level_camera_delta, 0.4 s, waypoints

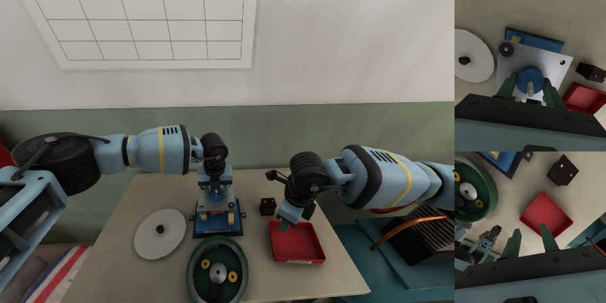R 177 443 237, 0 100 0, 62 -1 78, 39. L -40 461 354, 0 100 1, 100 0 5, 52. Base. Camera 624, 0 60 80, 100 0 0

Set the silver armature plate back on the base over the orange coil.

R500500499 L501506500500500500490 B500500500
